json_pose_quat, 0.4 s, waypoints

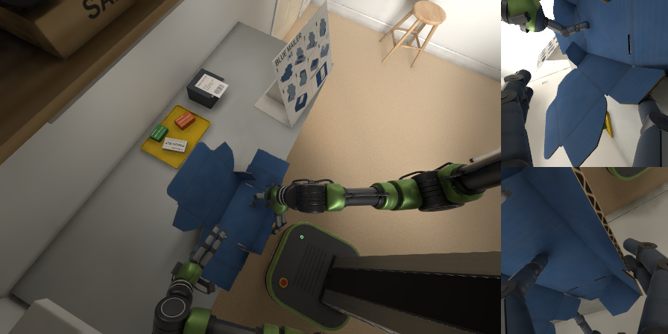R 430 -3 826, 7 40 -92, -90 42 11, 95, tips 0 -56 146, 12 56 146, -12 56 146. L 553 146 896, 4 -95 -31, 35 31 -89, 126, tips 0 76 145, 12 -74 147, -12 -74 147. Base. Camera 470 178 1617, 10 -38 -92, -89 -45 9
{"right": {"position": [0.430, -0.003, 0.826], "rotation": [0.138, -0.515, 0.832, 0.152], "gripper": 0.095, "thumb": [0.000, -0.056, 0.146], "index": [0.012, 0.056, 0.146], "middle": [-0.012, 0.056, 0.146]}, "left": {"position": [0.553, 0.146, 0.896], "rotation": [0.119, 0.131, 0.800, -0.574], "gripper": 0.126, "thumb": [0.000, 0.076, 0.145], "index": [0.012, -0.074, 0.147], "middle": [-0.012, -0.074, 0.147]}, "base": [0.000, 0.000, 0.000]}

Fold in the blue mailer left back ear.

{"right": {"position": [0.429, -0.003, 0.814], "rotation": [0.119, -0.512, 0.833, 0.172], "gripper": 0.105, "thumb": [0.000, -0.066, 0.145], "middle": [-0.012, 0.056, 0.147]}, "left": {"position": [0.524, 0.119, 0.921], "rotation": [0.156, 0.105, 0.802, -0.567], "thumb": [0.000, 0.075, 0.146]}}
